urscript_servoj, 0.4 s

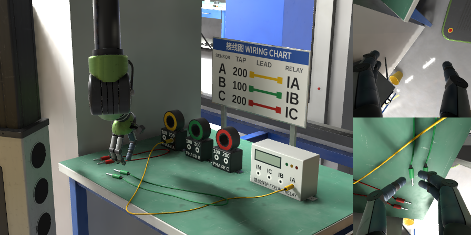R joints -26 -23 104 -31 -53 -126, 350 -139 61, 0 1 -100, -97 25 0, 24, tips 0 -21 145, 12 20 147, -12 20 146. L joints 0 -31 124 0 -109 0, 286 220 137, 40 0 -92, -92 0 -40, 126, tips 0 75 145, 12 -74 147, -12 -74 147. Torso joints 842. Base. Camera -1151 -805 681, 91 30 -28, 31 -95 0
servoj([-0.4524, -0.3952, 1.8128, -0.5436, -0.9214, -2.2054]) # right
rq_move(206) # right
set_thumb([0.000, -0.021, 0.145]) # right
set_index([0.012, 0.020, 0.147]) # right
set_middle([-0.012, 0.020, 0.146]) # right
servoj([-0.0084, -0.5441, 2.1564, -0.0010, -1.9020, 0.0066]) # left
rq_move(0) # left
set_thumb([0.000, 0.075, 0.145]) # left
set_index([0.012, -0.074, 0.147]) # left
set_middle([-0.012, -0.074, 0.147]) # left
set_torso([0.842])
set_base([0.000, 0.000, 0.0000])

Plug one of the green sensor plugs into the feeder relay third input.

servoj([-0.4424, -0.3772, 1.7384, -0.5624, -0.8684, -2.1765]) # right
rq_move(205) # right
set_index([0.012, 0.021, 0.146]) # right
set_middle([-0.012, 0.021, 0.146]) # right
set_base([0.000, 0.000, 0.0002])
